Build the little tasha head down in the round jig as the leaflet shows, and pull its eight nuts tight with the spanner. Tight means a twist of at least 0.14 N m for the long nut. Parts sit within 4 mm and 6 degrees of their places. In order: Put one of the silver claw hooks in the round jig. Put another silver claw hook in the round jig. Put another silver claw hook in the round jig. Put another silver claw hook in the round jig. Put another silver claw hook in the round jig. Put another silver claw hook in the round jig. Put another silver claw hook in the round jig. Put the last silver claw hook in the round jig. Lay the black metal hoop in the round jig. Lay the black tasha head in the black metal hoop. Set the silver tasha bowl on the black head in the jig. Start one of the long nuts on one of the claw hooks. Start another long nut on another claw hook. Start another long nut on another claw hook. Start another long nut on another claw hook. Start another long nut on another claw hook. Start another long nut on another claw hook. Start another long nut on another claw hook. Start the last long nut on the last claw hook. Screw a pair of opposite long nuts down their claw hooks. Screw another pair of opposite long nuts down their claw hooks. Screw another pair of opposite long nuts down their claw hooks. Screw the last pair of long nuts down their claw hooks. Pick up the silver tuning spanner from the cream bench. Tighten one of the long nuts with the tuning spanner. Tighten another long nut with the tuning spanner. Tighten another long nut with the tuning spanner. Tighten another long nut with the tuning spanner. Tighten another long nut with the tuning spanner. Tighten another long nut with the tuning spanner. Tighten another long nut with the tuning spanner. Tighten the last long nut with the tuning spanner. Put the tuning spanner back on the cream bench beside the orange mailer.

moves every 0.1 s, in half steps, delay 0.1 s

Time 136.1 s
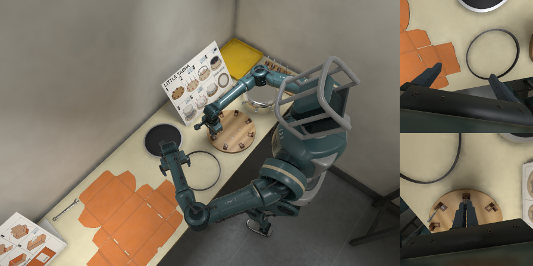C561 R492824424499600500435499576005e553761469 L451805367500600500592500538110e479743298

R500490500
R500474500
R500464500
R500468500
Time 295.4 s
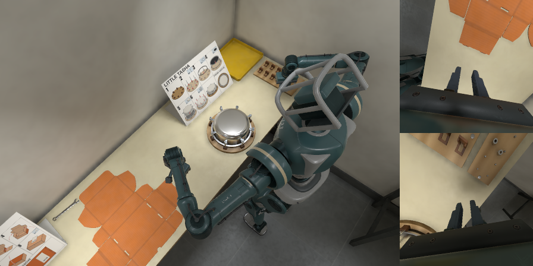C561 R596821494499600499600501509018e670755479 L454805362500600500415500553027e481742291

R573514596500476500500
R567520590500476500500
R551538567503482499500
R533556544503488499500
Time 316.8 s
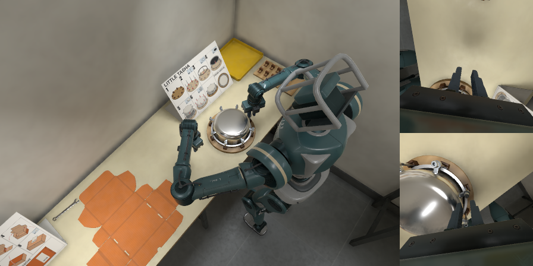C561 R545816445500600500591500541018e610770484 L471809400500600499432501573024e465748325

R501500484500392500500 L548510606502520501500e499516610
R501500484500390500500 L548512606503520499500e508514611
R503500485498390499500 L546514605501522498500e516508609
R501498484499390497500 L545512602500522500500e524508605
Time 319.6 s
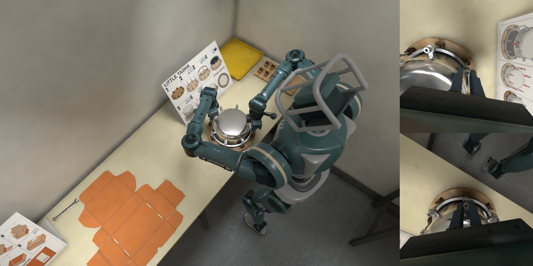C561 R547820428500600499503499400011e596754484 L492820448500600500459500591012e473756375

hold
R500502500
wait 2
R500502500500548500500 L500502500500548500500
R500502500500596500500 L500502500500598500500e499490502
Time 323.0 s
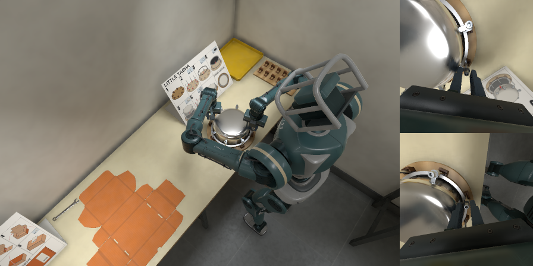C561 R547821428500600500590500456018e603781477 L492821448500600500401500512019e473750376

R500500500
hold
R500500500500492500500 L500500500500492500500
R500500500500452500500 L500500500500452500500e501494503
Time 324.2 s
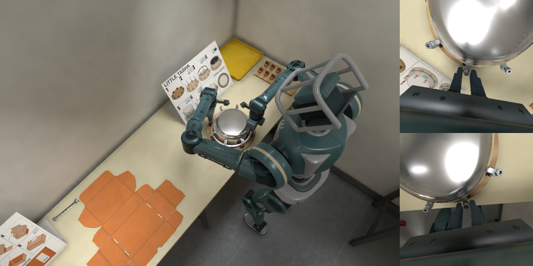C561 R547821428499600500544500590018e600769481 L492820448500600500488500401019e473751376

R500500500498388499500 L500500500500386500500e500500500
R500500500500386500500 L500500500500386500500
R500500500500386500500 L500500500500386500500
R500500500500384500500 L500500500500384500500
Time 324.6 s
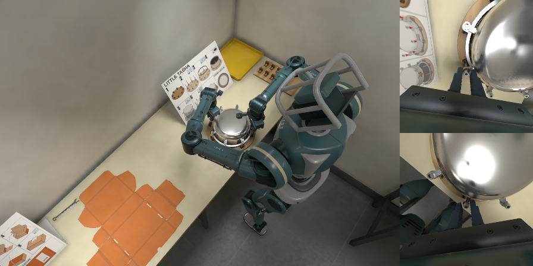C561 R547821428500600500460500592018e599763483 L492820448500600500568500427019e473751376

R500500500499386502500e492472504 L502500501500386500500e502502501
R500500500500388500500 L500502500500388500500
R500498500500386500500 L500500500500386500500
R498498499500386500500 L499500497500386500500e500502500
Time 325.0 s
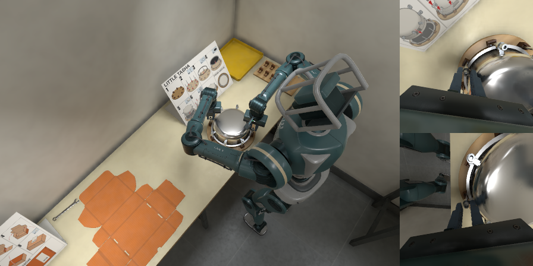C561 R547821428500600500404500528018e597758484 L492820448500600501600500505018e473753375

R500500500500386500500 L502500501500386500500
R500500500500386500500 L500500500500386500500
R500500500500386500500 L500500500500386500500
R500500500498386499500 L498500499500386500500e500502500
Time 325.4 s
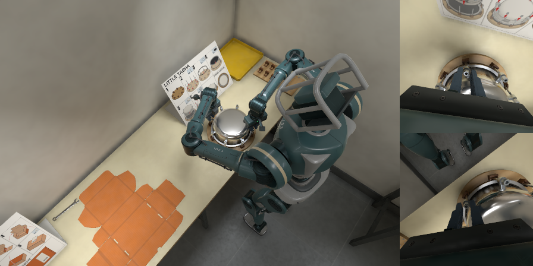C561 R547821428500600500417500445018e596753484 L492820448500600500560500580019e473754375

R500500500499386502500 L500502500500386500500
R500500500499386502500e496474502 L500500500500386500500
R500500500500394500500 L500500500500394500500
R500500500500436500500 L500500500502434501500
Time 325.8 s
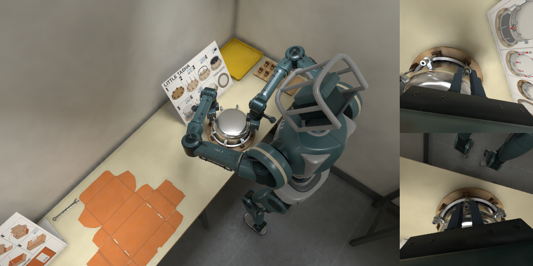C561 R547821428499600500488500401018e595748484 L492821448500600500478500598019e473756375

R500500500500478500500 L500500500
L500500500500496500500
hold
hold
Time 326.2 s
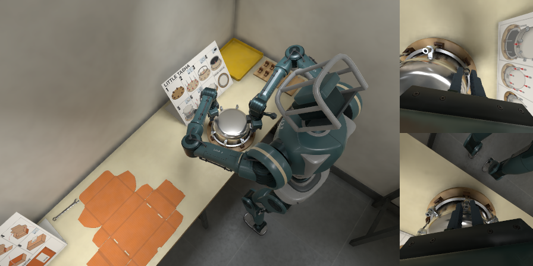C561 R547821428500600500507500400018e594747484 L492820448500600501459499591019e473757375

R500500500500500500482 L500500500500502500482
hold
hold
hold
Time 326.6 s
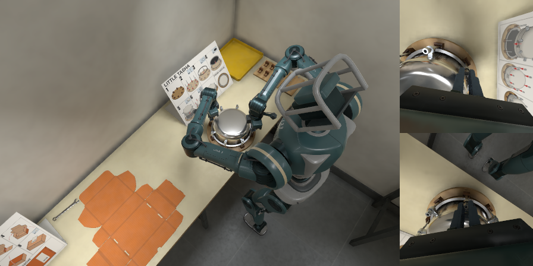C561 R547821428500600500507500400010e594747484 L492820448500600501460499592011e473757375

hold
hold
R500500500500548500500 L500500500500548500500e499488502
R500500500500596500500 L500500500500596500500
R499500502501612498500 L500500500497612501500
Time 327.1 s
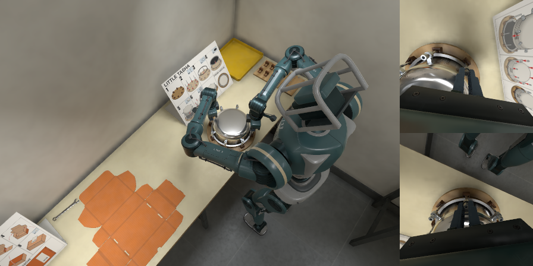C561 R547821428500600500482500402010e594748484 L492820448500600501484499599011e473756375

R497500501501614498500 L500500500497614501500
R500500500500612500500 L500500500500614500500e499490502
R500500500502612501500 L500500500500614500500
R500502500503614499500 L500500500498614499500
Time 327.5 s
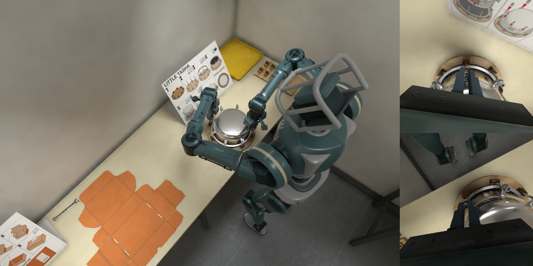C561 R547821428500600500414500450010e596752484 L492820448500600500565500576011e473754375

R500502500500614500500 L500500500498614499500
R500500500500614500500e506518499 L500500500500616500500e499490502
R500502500500614500500 L500500500500616500500
R500502500502614501500 L500500500498614499500
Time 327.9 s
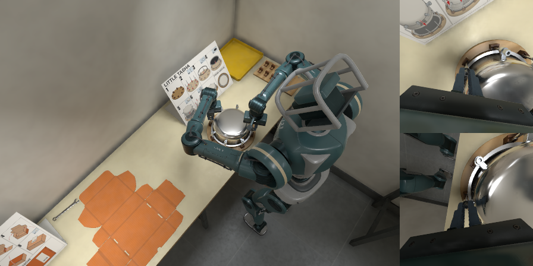C561 R547821428500600500406500533010e597757484 L492821448500600500600500498011e473753376

R500502500502614501500 L500500500498614499500
R500502500500614500500 L500500500500614500500e501492506
R500502500500614500500 L500500500500614500500
R500502500500614500500 L500500500500616500500
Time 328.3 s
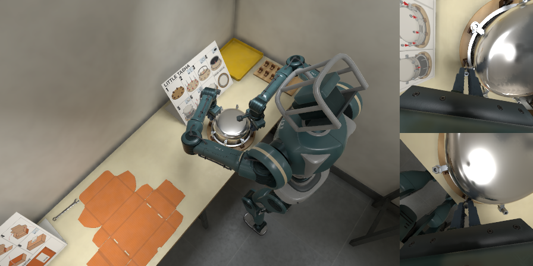C561 R547821428500600500465500594010e598762483 L492821448500600500563500422011e473752376

R499502502500612500500e504524493 L500500500500614500500
R499502502500612500500 L500500500498612499500e501492506
R500502500502614501500 L500500500498614499500
R500502500503614499500 L500500500500616500500
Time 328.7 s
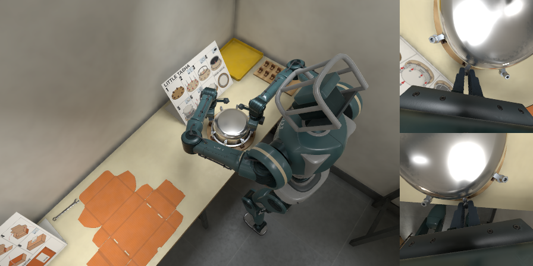C561 R547821428500600500549500587010e600768482 L492821448500600500481500402011e473751376

R500502500500612500500 L500500500500614500500e501494503
R500502500500614500500 L500500500498614499500
R500502500502614501500e505526489 L500500500498614499500
R500502500502612501500 L500500500500614500500
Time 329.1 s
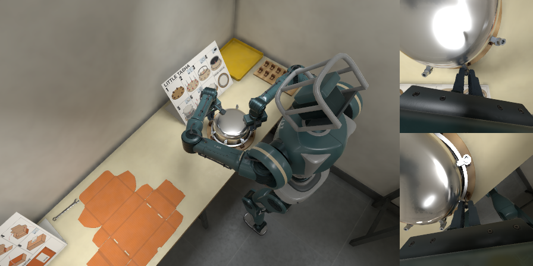C561 R547821428500600500598500519010e602775479 L492821448500600500412500452011e473750376

R500502500500604500510 L500500500500606500510
R500502500500564500508 L500500500500566500508
hold
R498500499500504500500
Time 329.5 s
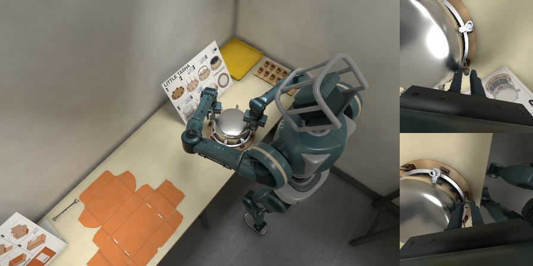C561 R547821428500600500591500459018e603780477 L492821448499600500401499512019e473750376

R498500499500500500500 L500500500498500499500
hold
R500500500
hold
hold
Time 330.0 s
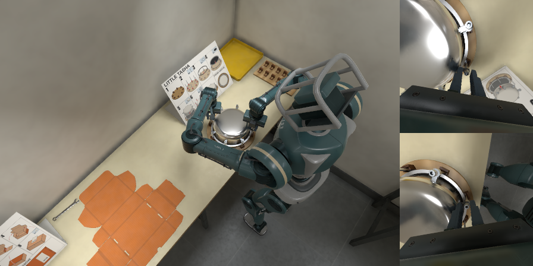C561 R547821428500600500591500459018e603780476 L492821448500600500401500512019e473750377

R500500500500452500500 L500500500502452501500e498494496
R500500500500404500500 L500500500502402501500
R500498500500388500500 L500500500500386500500
R498500499498384499500e492464516 L502502501500386500500e500502500
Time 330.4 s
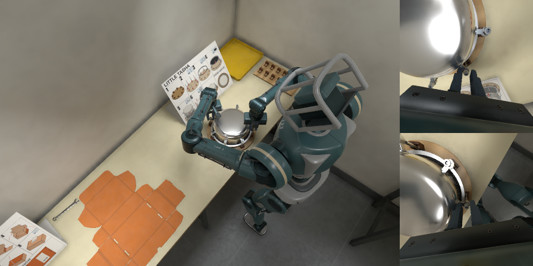C561 R547821428500600500600500504018e602778478 L492821448500600500406500466019e473750376

R498500499498384499500 L500502500502386501500
R500500500500386500500 L500500500502386501500
R502500501500388500500 L501500498500386500500e500500500
R500500500498386499500 L500500500500386500500
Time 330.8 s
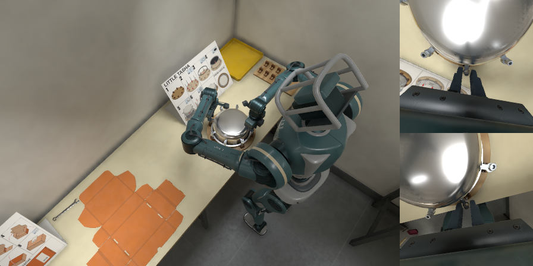C561 R547821428500600500561500580018e600770481 L492821448500600500466500406019e473751376

R500500500498386499500 L500500500500386500500
R500500500498386499500e492468509 L500500500500384500500
R500498500498384499500 L500500500500384500500e500500500
R500498500500386500500 L500500500500388500500
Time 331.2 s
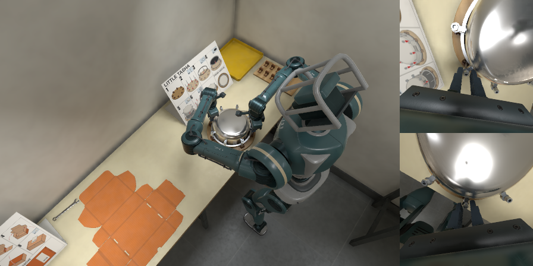C561 R547821428500600500478500597018e599764483 L492821448500600500551500414019e473752376

R500500500499388502500 L500500500502388501500
R500500500498386499500 L502500501502386501500
R498500499498384499500 L502500501500384500500e501500503
R498502499500386500500 L500502500500386500500
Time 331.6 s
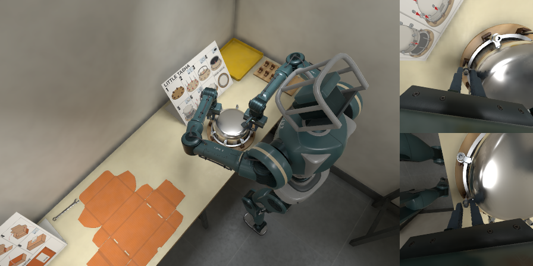C561 R547821428500600500411500545018e597758484 L492821448500600500599500483018e473753375

R500500500499388502500 L500500500500388500500
R500500500497386501500e494476501 L502500501500386500500
R498500499498386499500 L500502500500384500500
R498500499500386500500 L498502499502386501500e500502500
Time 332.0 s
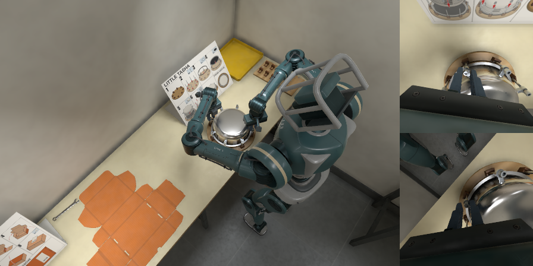C561 R547821428500600500408500461018e596754484 L492821448500600500577500564019e473754376

R500500500499386502500 L498500499502386501500
R502500501500384500500 L502498501500384500500
R500500500500384500500 L500500500500386500500
R498500499498394499500 L500502500502396501500e499504497
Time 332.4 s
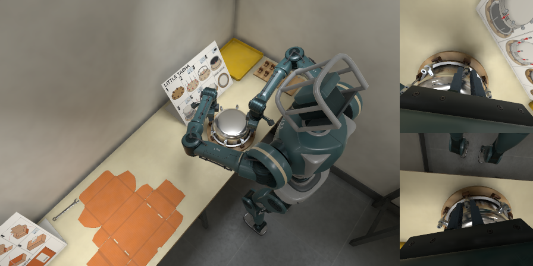C561 R547821428500600500470500404018e595749484 L492821448500600500500500600019e473755375

R500500500498434499500 L500500500502434501500
R500500500500478500500 L500498500500476500500
hold
R500500500
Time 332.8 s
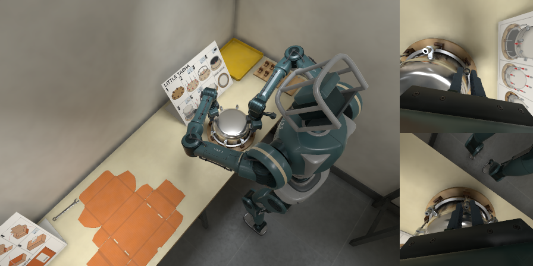C561 R546821428500600500511500401018e594747484 L492821448500600500460500592019e473756375

R500500500500500500482 L500500500500502500482
hold
hold
hold
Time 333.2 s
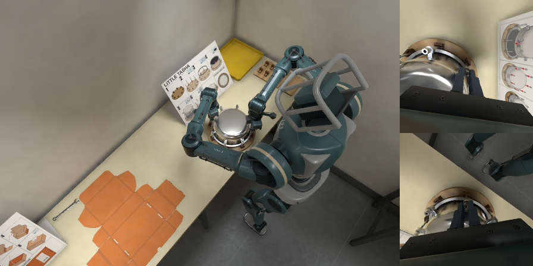C561 R546821428500600500511500401010e594747484 L492821448500600500461500592012e473756375

hold
hold
R500500500500550500500e502500501 L500500500500548500500
R500500500500598500500 L500500500500596500500
R500500500500612500500 L500500500500612500500
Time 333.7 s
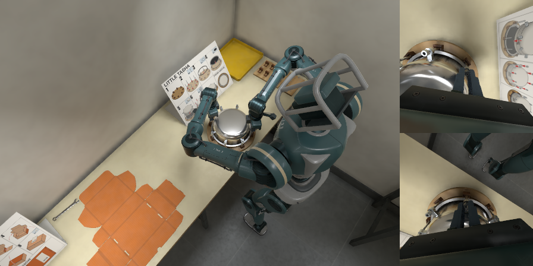C561 R546821428500600500495500400010e594747484 L492821448500600500475500597011e473755375

R500498500500612500500 L499500502500612500500
R499498497502612501500 L499500502498612499500e499488502
R499498497502614501500 L500500500498614499500
R498498499500614500500 L500500500500616500500
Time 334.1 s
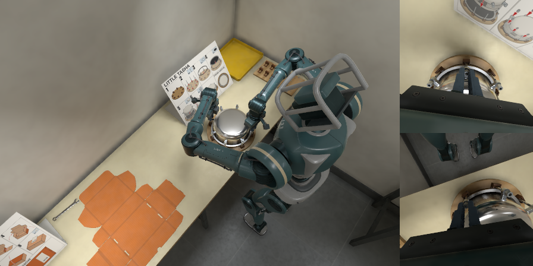C561 R547821428500600500421500439010e595752484 L492821448500600500557500582011e473754375

R500500500500614500500e506516499 L500500500500614500500
R500500500500614500500 L500500500500614500500
R500500500500614500500 L500500500500614500500
R498500499500614500500 L500500500500614500500e499492502
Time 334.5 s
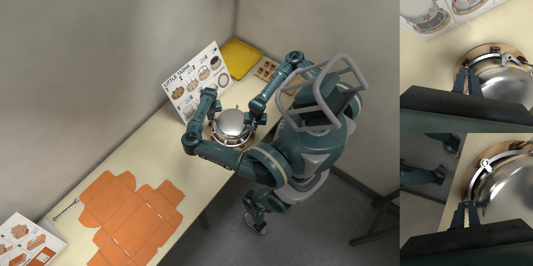C561 R547821428500600500402500521010e596756484 L492821448500600500600500509011e473753376

R498500499500614500500 L500500500500614500500
R500500500500614500500e505520496 L500500500500614500500
R500500500500614500500 L500500500500614500500
R500500500502614501500 L500500500500612500500e501492506
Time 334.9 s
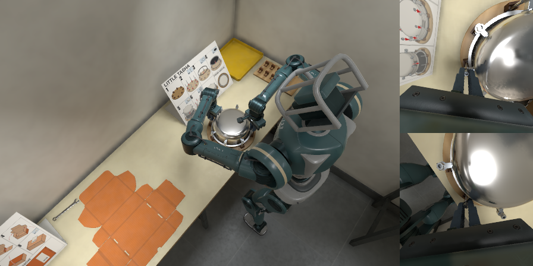C561 R547821428500600500454500589010e598762483 L492821448500600501570501429011e473752376

R498500499502614501500 L500500500500614500500
R498500499500614500500 L500500500500614500500
R500500500500614500500 L500500500500614500500
R500500500500614500500 L500500500500614500500e501492506
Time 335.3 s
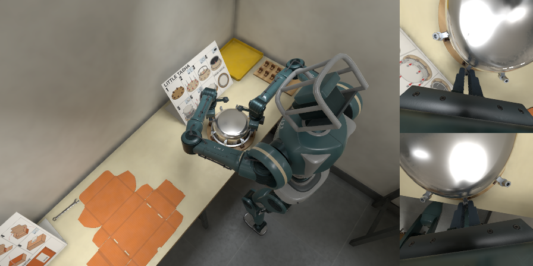C561 R547821428500600500538500592010e599768482 L492821448500600501491501400011e473751376

R500500500500614500500 L500500500500614500500
R500500500500614500500e506524492 L500500500500614500500
R500500500502614501500 L500500500500614500500
R500500500502612501500 L500500500500614500500
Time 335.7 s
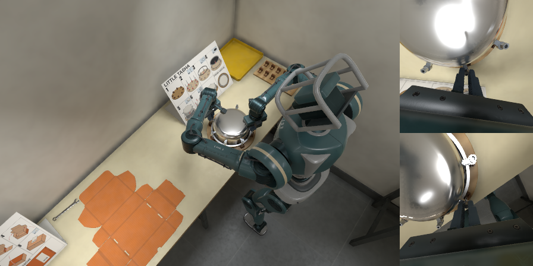C561 R547821428500600500596500530010e601774480 L492821448500600500418500443011e473750376

R500500500500604500510 L500500500500606500510e501494503
R500500500500566500508 L500500500500566500508
hold
hold
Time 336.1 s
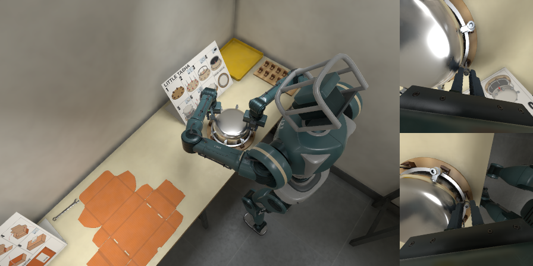C561 R547821428500600499592500460018e603780477 L492821448500600500401500511018e473749376

R500500500500500500500
L500500500500500500500
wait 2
R500500500500452500500 L500500500500452500500
R500500500500402500500 L500500500500402500500
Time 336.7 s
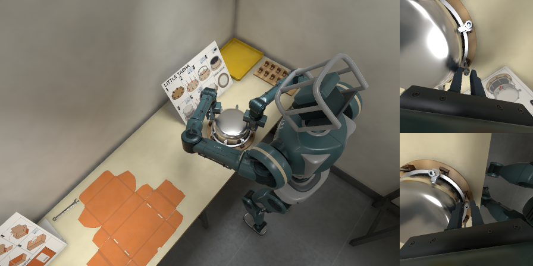C561 R547821428500600500591500459018e603780477 L492821448500600500401500512019e473750376

R500500500500386500500e490464515 L502502501500386500500e500500500
R499500497498386499500 L502502501500386500500
R498500496497386501500 L500500500502386501500
R497500498497386501500 L498500499500386500500e500502500
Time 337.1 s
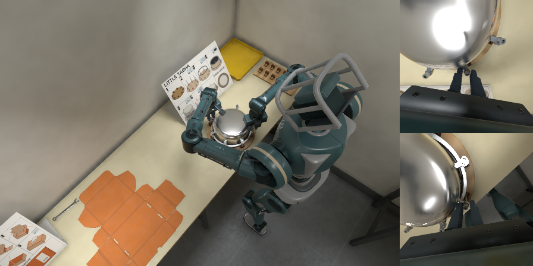C561 R547821428500600500593500536018e601773480 L492821448500600500422500437019e473750376

R500500500500386500500 L500500500500386500500
R502500501500386500500 L500500500500386500500
R500500500498386499500e492466509 L501500498500386500500e500504500
R500500500498386499500 L500500500500386500500
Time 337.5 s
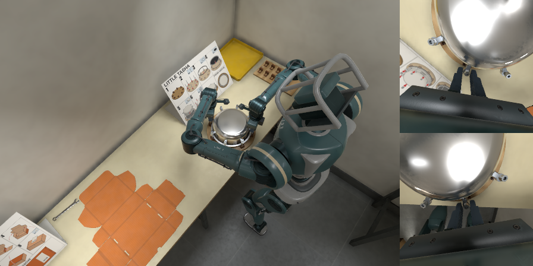C561 R547821428500600500532500595018e599767482 L492821448500600501498501400019e473751376

R500500500500386500500 L500500500500386500500
R500500500500388500500 L500500500500388500500e500502500
R500498500498386499500 L500500500500386500500
R500500500497384501500 L502502501500384500500
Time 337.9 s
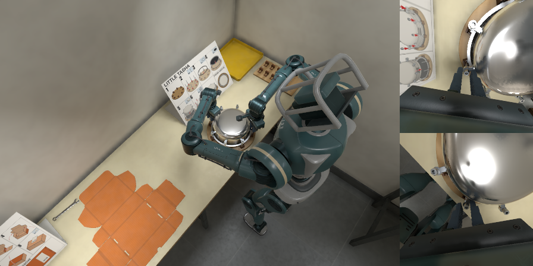C561 R547821428500600500449500586018e598761483 L492821447500600500575500434018e473752375

R498500499497384501500 L502502501500384500500e502506501
R498500496500386500500 L500500500500386500500
R498500499500386500500 L500500500500386500500e500502500
R500500500497386501500e495472504 L502502501500388500500
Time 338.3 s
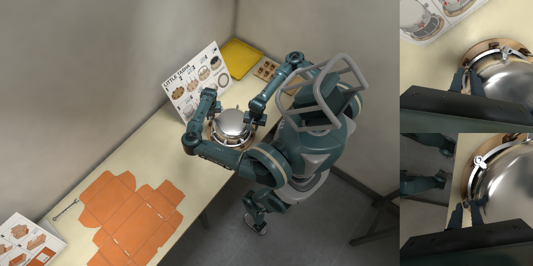C561 R547821428501600500401500515018e596756484 L492821447500600500599500516018e473753376

R498500499497384501500 L502500501502386501500
R497500498499386502500 L498500499502384501500
R500500500500388500500 L498500499500386500500e501508498
R500500500498386499500 L500500500500386500500
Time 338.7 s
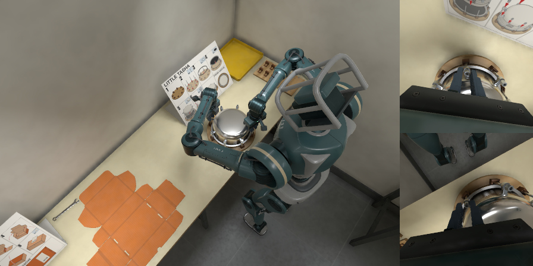C561 R546821428500600500425500434018e595751484 L492821448500600500552500586019e473755375

R500500500498386499500 L502500501500386500500e499502497
R500500500499394502500 L500502500500394500500
R500500500499434502500 L497500501502434501500
R502500501500478500500 L500500500502478501500
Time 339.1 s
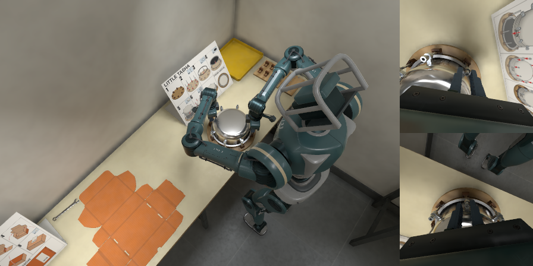C561 R546821427500600500500500400018e593747484 L492821448500600500470500595019e473756375

hold
R500500500
R500500500500500500482 L500500500500500500482
hold
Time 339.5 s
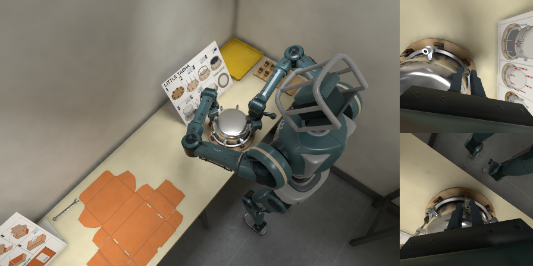C561 R547821428500600500510500400018e593747484 L492821448500600501461499592019e473756375

hold
hold
hold
hold
R500500500502546501500 L500500500497546498500
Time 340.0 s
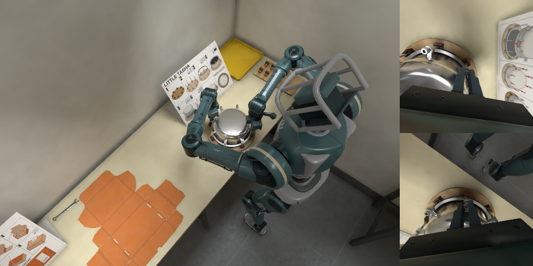C561 R547821428500600500510500401011e593747484 L492821448500600501460499592011e473756375

R500500500503592502500 L500500500495592497500
R500500500505606503500e498512499 L498498499493606496500e505492511
R500500500504606505500 L499498497494606494500
R499500502502608504500 L499498497496606495500e501488506
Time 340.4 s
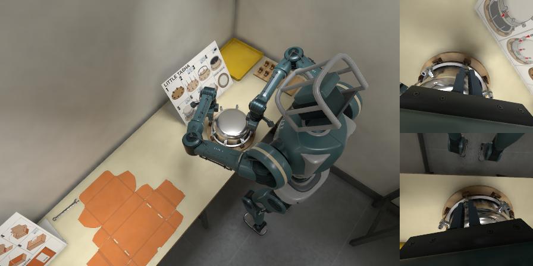C561 R547821428499600502448502415010e594749484 L492821448501600497524503597011e474755376

R500500500501608503500 L501498498501606496500
R500500500501606503500 L500498500501606496500
R500500500501608506500 L500498500501606496500
R498500499499608504500 L500498500501608496500e501494503
